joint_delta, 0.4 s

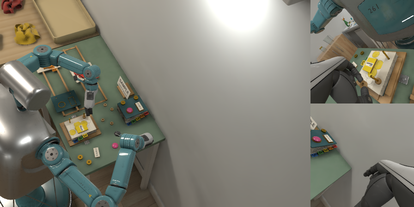R joints 120 93 -88 125 -103 75 -142, 468 -413 175, 0 0 -100, 100 -9 0, 72, tips 15 -12 123, 16 106 124, 6 44 74. L joints 97 13 -81 87 113 -78 -61, 439 -44 84, 1 0 -100, 67 74 1, 6, tips 18 -31 106, 18 -61 108, 7 -44 70. Torso joints 172. Base. Camera -159 -864 1665, 47 33 -82, 70 -70 12

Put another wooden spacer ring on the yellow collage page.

R498499498500498498501499t500500500i500500500m500500500 L522614496791445615780499t500500500i500502499m500500501 T501 B500500500
